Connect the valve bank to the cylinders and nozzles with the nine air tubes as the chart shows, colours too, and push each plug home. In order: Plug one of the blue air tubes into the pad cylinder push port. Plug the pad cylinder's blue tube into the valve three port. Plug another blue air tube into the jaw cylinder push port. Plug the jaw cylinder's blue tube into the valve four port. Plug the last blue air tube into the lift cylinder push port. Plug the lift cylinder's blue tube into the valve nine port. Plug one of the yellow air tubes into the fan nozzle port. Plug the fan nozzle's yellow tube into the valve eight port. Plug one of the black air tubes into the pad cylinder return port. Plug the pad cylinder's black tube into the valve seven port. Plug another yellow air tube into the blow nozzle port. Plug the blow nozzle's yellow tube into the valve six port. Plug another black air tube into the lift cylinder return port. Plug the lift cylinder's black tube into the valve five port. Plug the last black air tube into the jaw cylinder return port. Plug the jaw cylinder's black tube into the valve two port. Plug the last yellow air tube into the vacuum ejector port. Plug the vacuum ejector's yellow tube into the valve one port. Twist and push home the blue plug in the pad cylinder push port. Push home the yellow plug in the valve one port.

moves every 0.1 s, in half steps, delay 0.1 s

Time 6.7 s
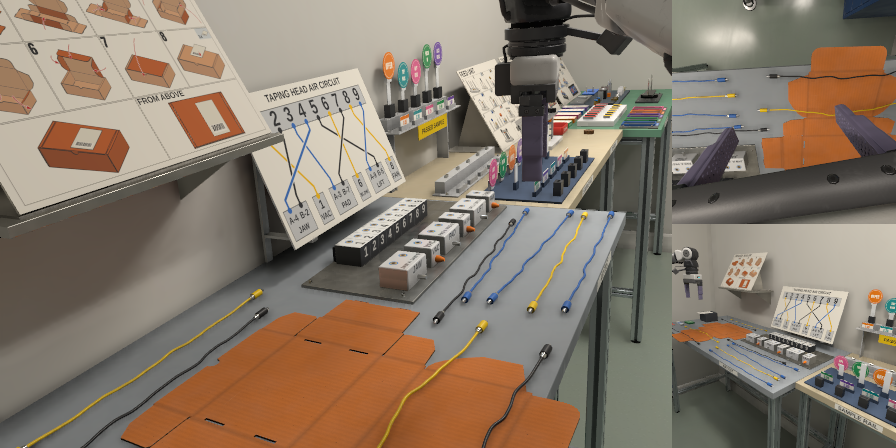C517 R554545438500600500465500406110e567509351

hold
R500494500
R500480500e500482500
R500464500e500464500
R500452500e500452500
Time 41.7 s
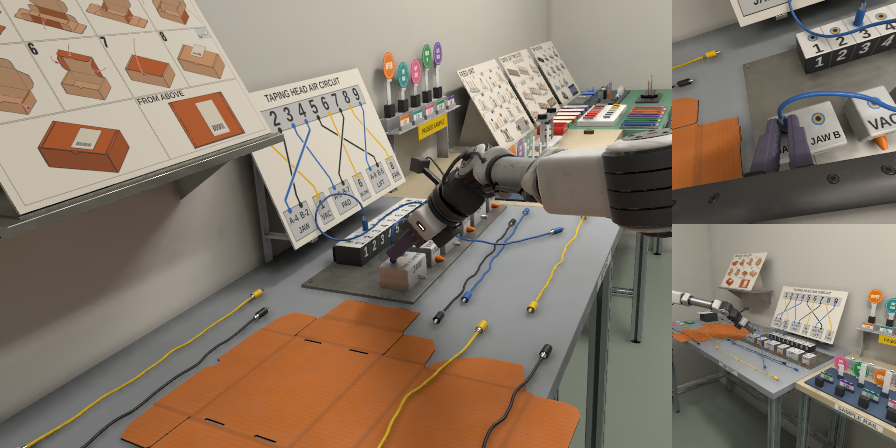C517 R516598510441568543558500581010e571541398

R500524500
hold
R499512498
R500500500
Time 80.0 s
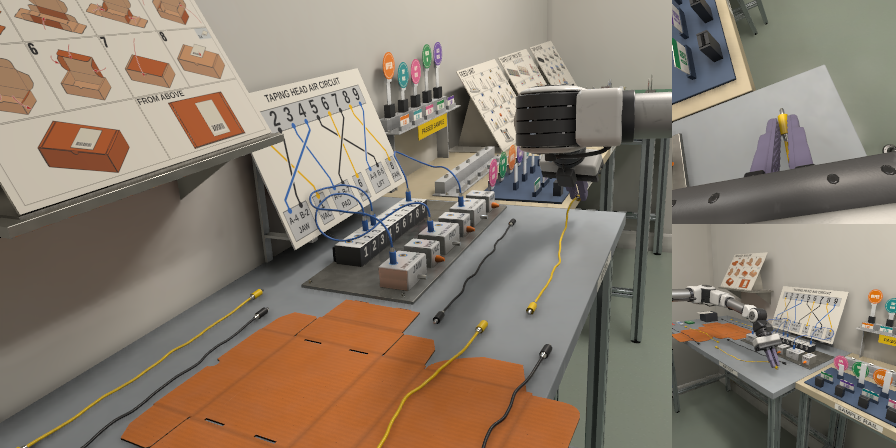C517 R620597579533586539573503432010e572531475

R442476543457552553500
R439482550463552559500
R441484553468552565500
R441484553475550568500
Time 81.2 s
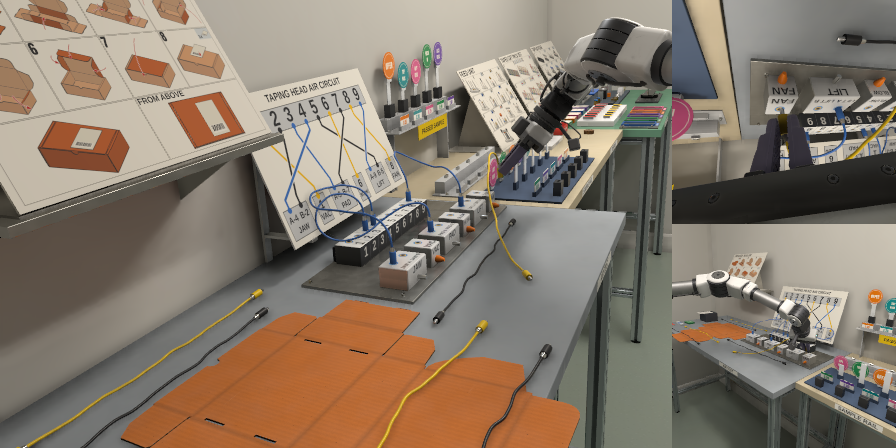C517 R583589606432573512483500401010e609521513

R458516508
R474510506
R488506503
hold
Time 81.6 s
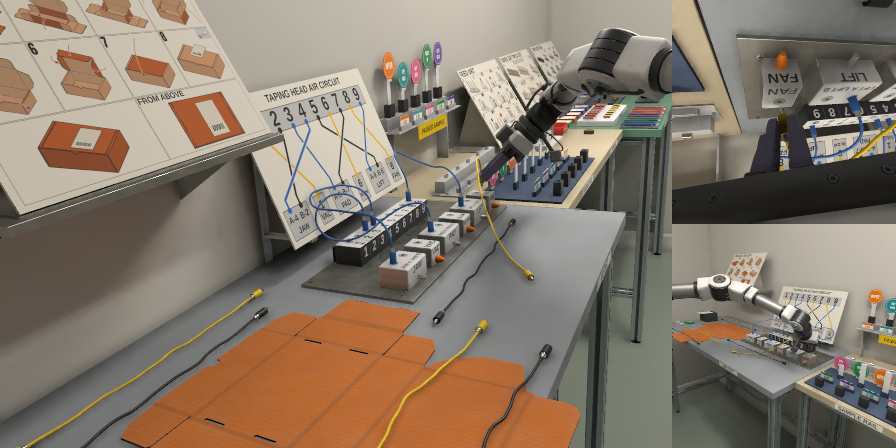C517 R575592608431571513481500402010e609524514

hold
hold
R492504502501500502500
R487510505500500504500
R487520505500500504500
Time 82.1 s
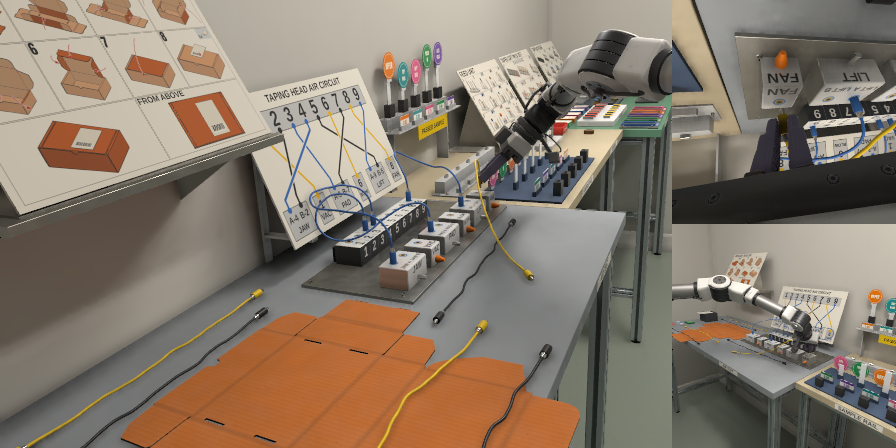C517 R574592608430570514481500402010e610525514

R495526503
R498528501501500502500
R500528500
R500532500
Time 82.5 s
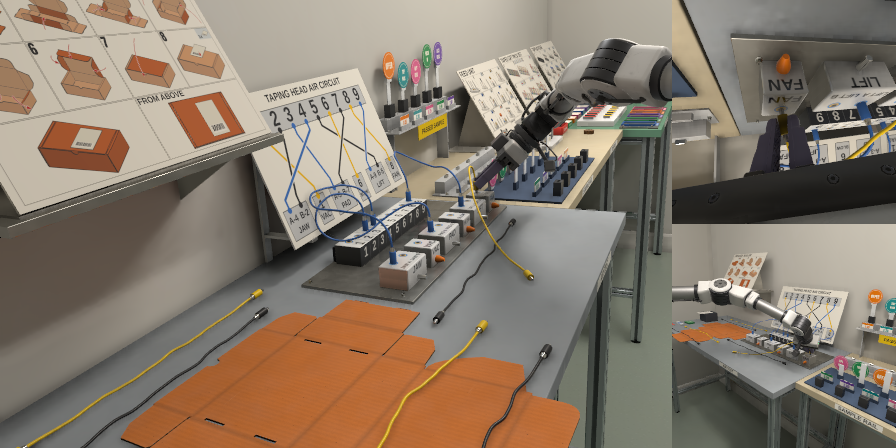C517 R573596609428568514481500402010e611528515

R500534500
hold
hold
R499510498e487512494
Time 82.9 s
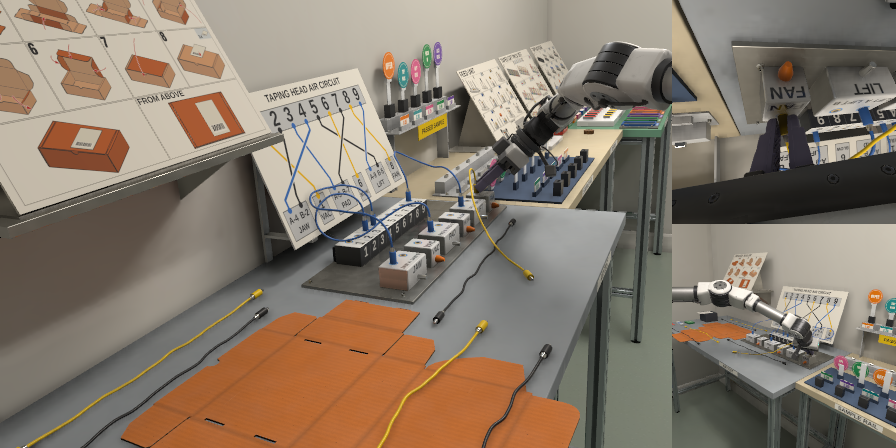C517 R573597609427567514481501402010e611529515

R499500498
R499496498
hold
hold
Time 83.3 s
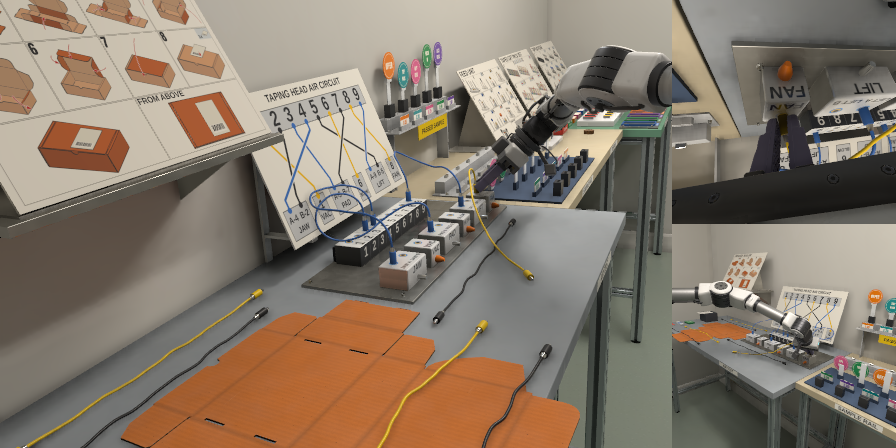C517 R573597609429569514481500402010e609530514

R500496500500500500512
hold
hold
hold
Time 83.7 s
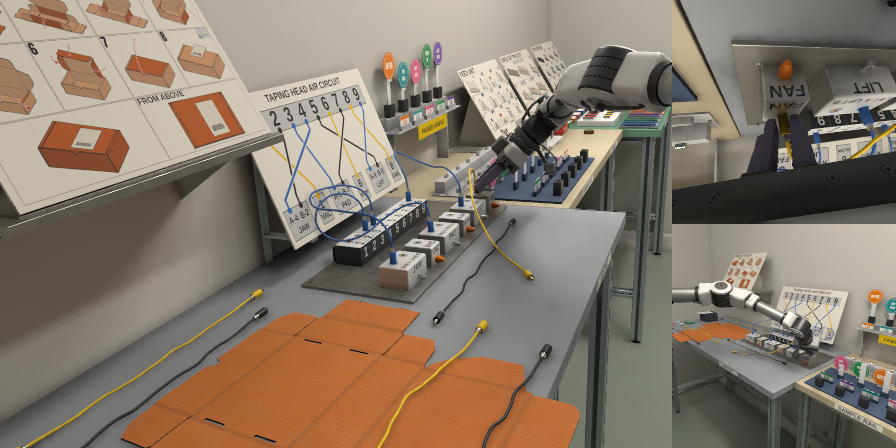C517 R573597609429569514481500402022e609530514

hold
R500502500
R503496498
R512488497
R525472495499500498500
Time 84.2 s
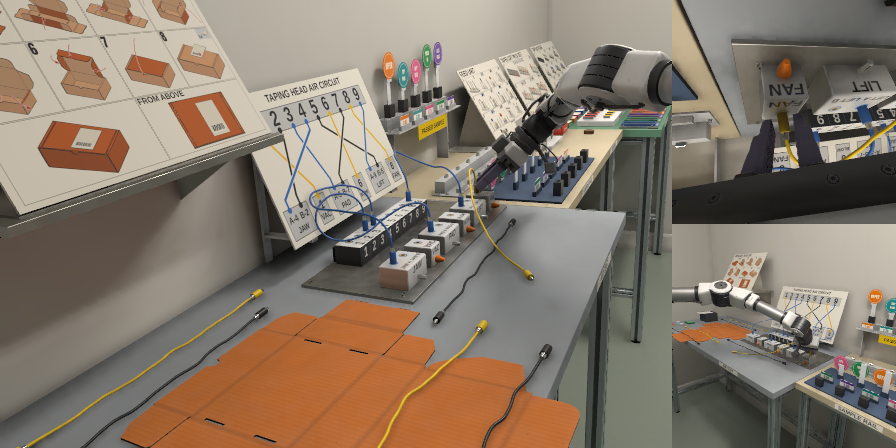C517 R574596609429569514481500402022e609529514

R540452493497500495500
R551432489497498490500
R560418479497496488500
R551424461498484485500
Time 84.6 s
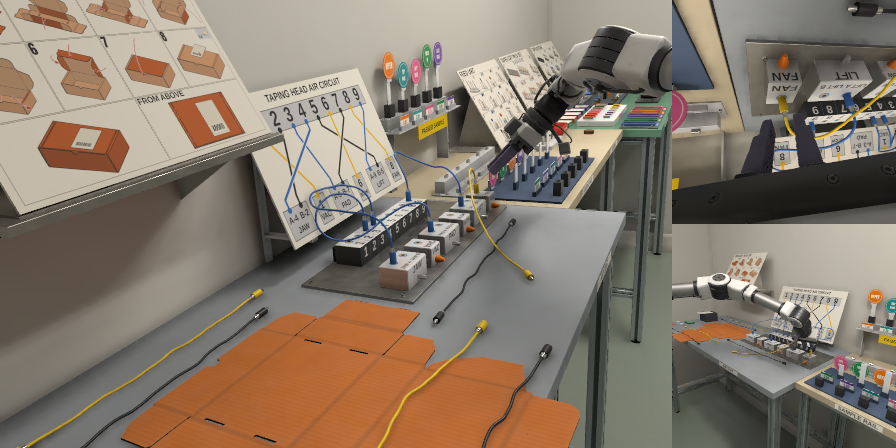C517 R585581605433574511483500401022e608519512

R535442438498468485500
R512472410499450487500
R495496385500432488500
R481514368499420491500
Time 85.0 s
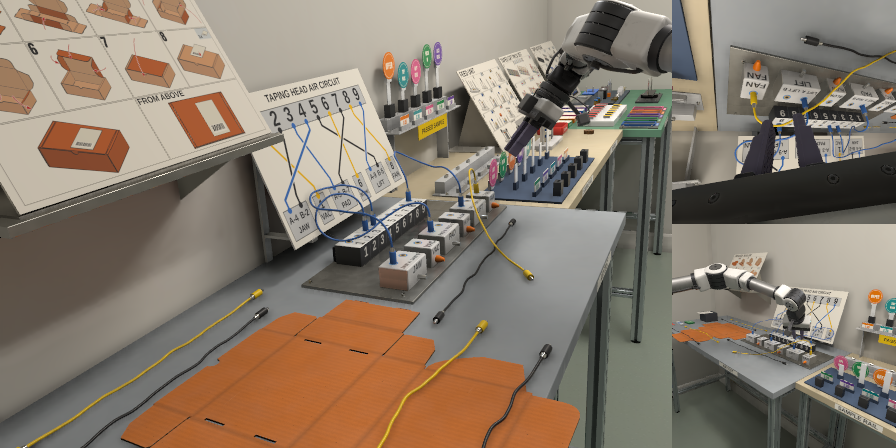C517 R588576589439579492514501401022e603512507

R475518362500418493500
R475522362500418493500
R473520363502420492500
R472520366503420494500
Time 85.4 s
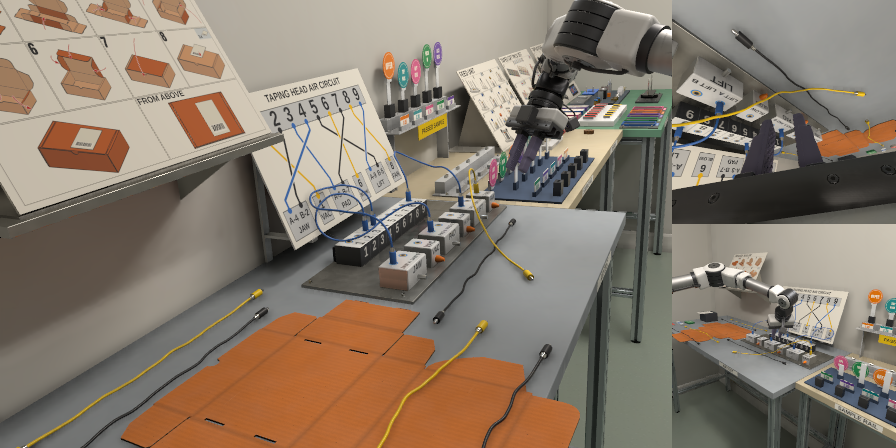C517 R583580561457582463565501424022e590511496

R471520364504420495500
R472522366504422495500
R472522368504424495500
R476524375505430497500
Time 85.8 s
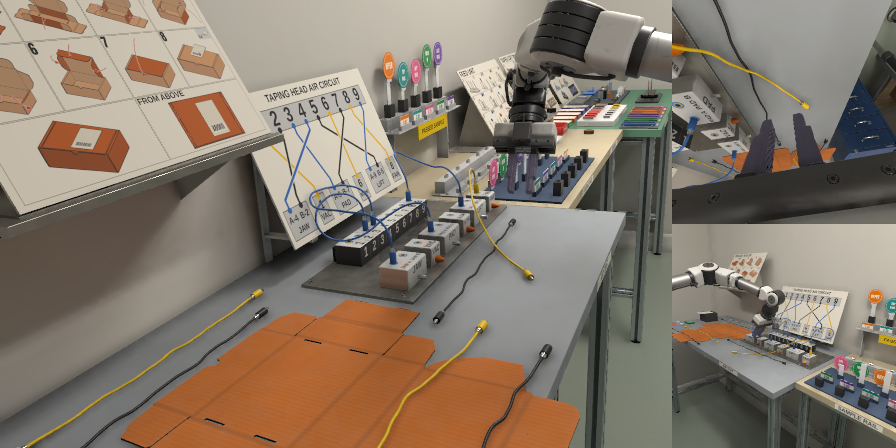C517 R576584531487586450597500475022e576510475

R478530383503442498500
R481536400503458498500
R484542421501476497500e478502427
R490538443499488498500
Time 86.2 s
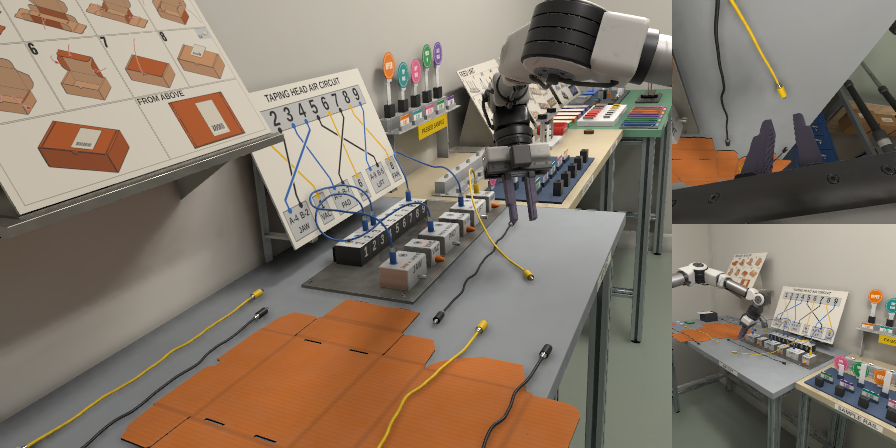C517 R573591513500587450600500500022e569510456

R495528464500496500500
R498516480
hold
hold
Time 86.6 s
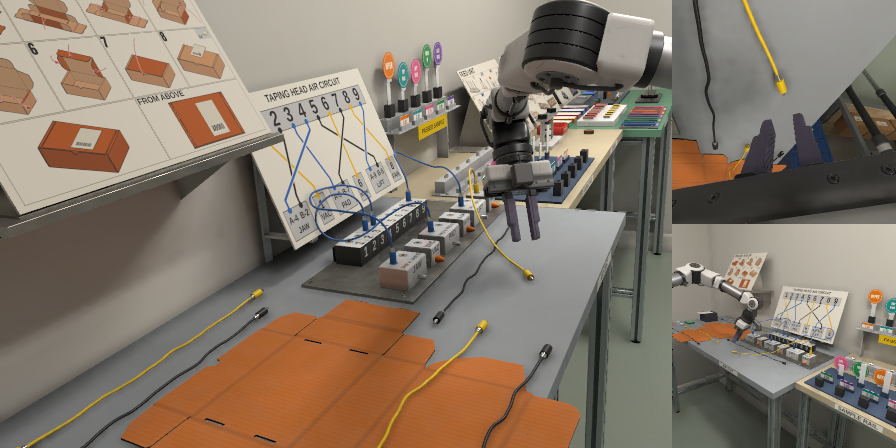C517 R572595508501587450600500502022e568510452

hold
R500512500493498500500
R500526500484498500500
R501546502473496497500
R504558502467494499500
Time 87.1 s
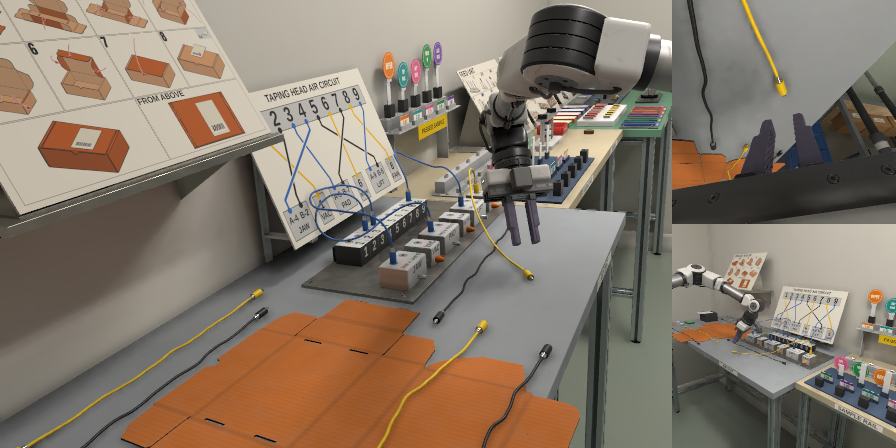C517 R572598508502583444600500503022e568515459

R504558502469496499500
R503546501479498500500
R500530500490498499500
R500518500
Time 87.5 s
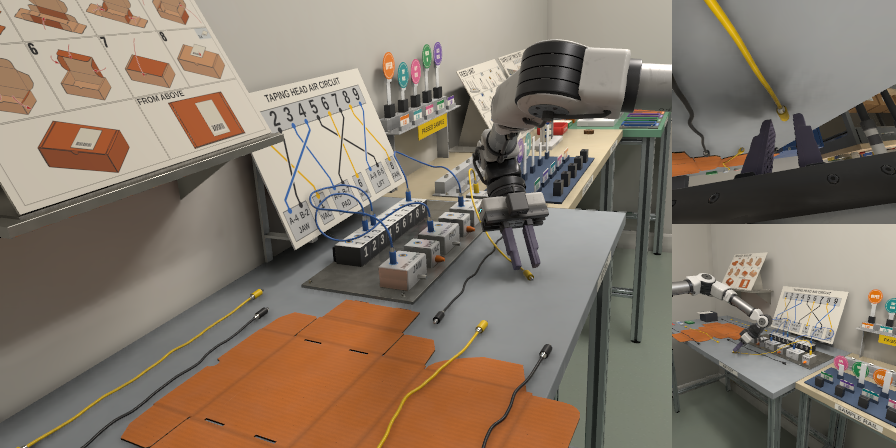C517 R573609508504571429600500506022e570525469

hold
hold
R500502500501500502478
hold
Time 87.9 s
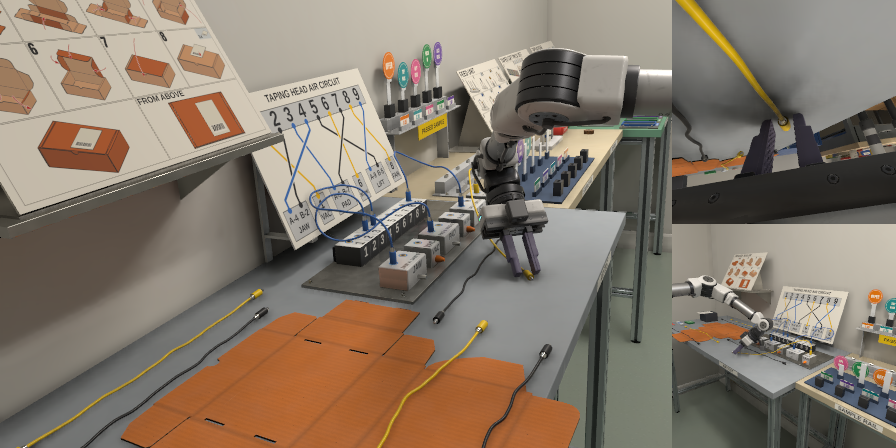C517 R573610508505570429600500506022e570526469

hold
hold
hold
hold
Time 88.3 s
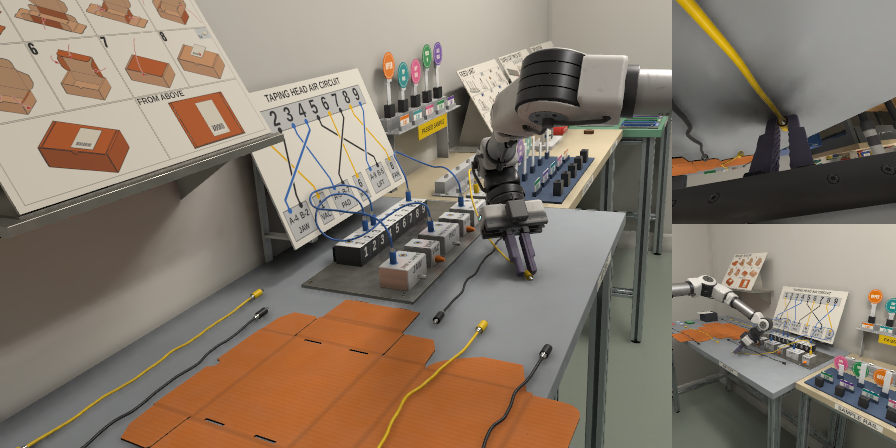C517 R572610508504571429600500506011e570526469

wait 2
R500492500
R500480500502500499500
R495458507506500499500
R489442520514500501500
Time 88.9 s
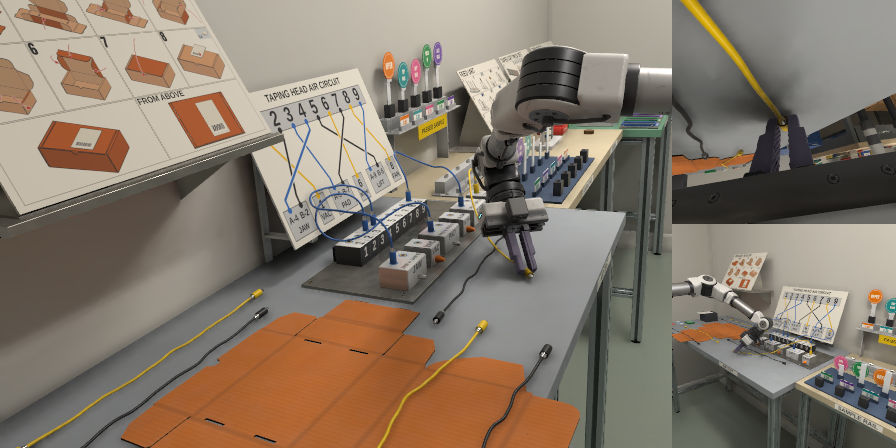C517 R572608508505571430600500506010e570523468

R479426540527498503500
R470418555537496504500
R461412572546494503500
R455410582554494505500
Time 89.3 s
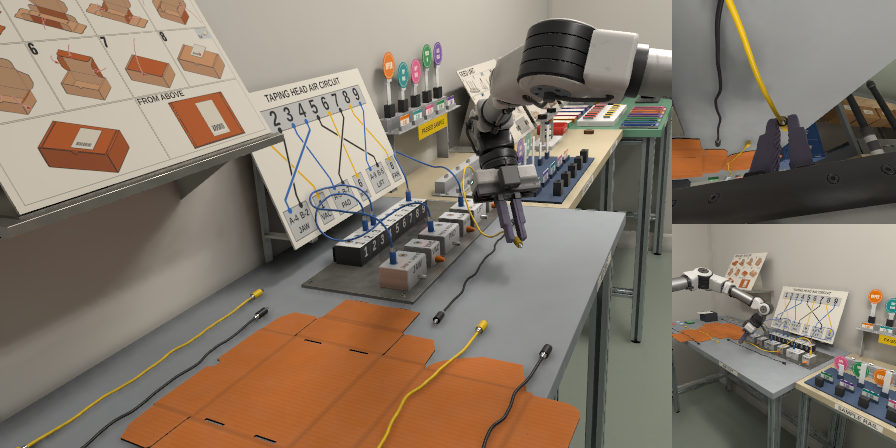C517 R568592517504584446600500508010e570512462

R452410588560492507500
R450410589560492507500
R450414592561492509500
R449422595561492509500
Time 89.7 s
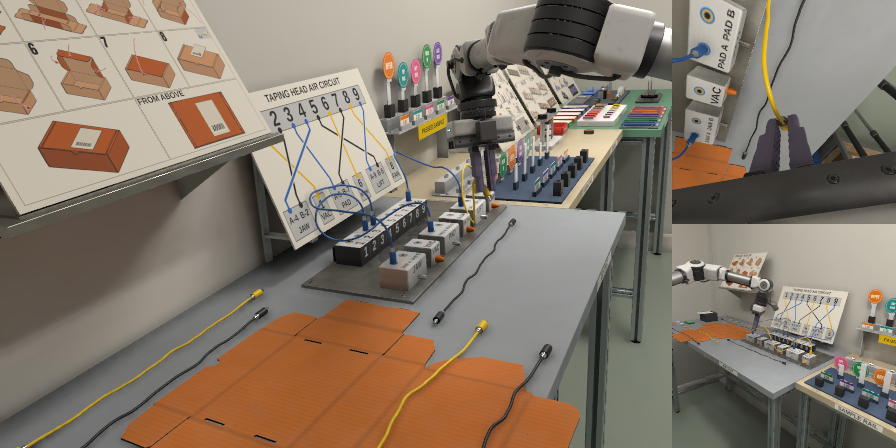C517 R558574536502599485599500513010e570505454

R443438601562492510500
R438456608563492512500
R435478615565492513500
R432492618564492514500
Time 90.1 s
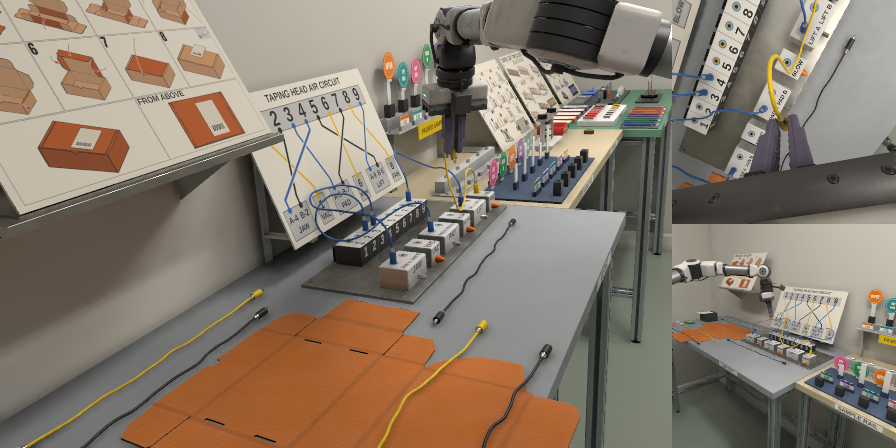C517 R546562557495596528598500519010e568509451

R435508615559492514500
R443520605554494513500
R457544581540494509500
R472562558527496507500
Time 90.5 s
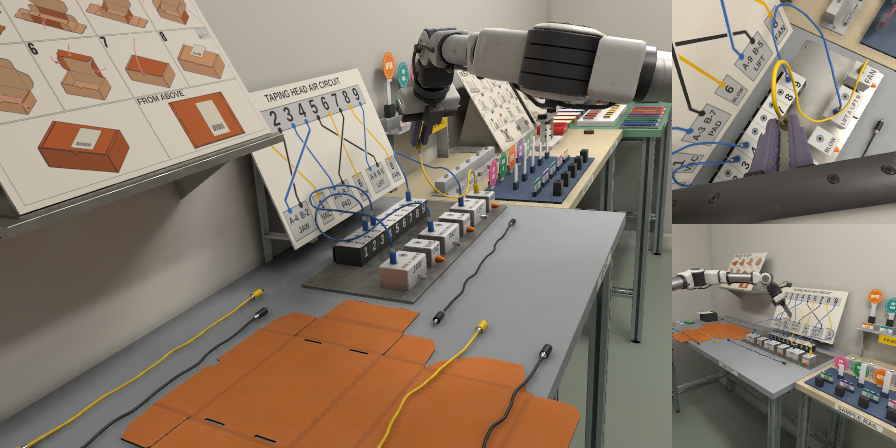C517 R534563579485577562597500523010e566521455

R483576535514498504500
R493576520505500501500
R499562510
R501540506
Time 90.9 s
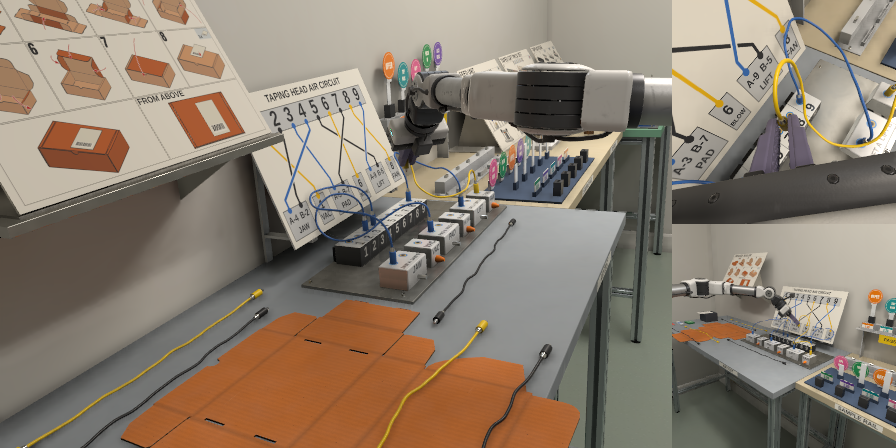C517 R531578586483571569597500524010e566530459

R501520502
hold
hold
R500500500
